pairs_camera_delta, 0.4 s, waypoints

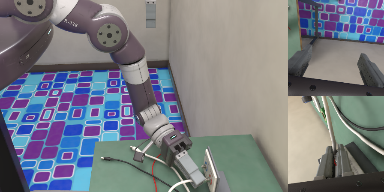R 129 203 685, 54 69 -48, -2 58 82, 11. L 22 -246 897, 1 83 55, 2 -55 83, 94. Base. Camera 1410, -1 -83 -55

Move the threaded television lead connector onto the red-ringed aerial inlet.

R: position x=+3 y=-1 z=+0 rotation rx=+14.1 ry=-0.7 rz=+0.0 grip=-3 | L: position x=+0 y=+0 z=+0 | base forward=+0 left=+0 turn_left=+0.0
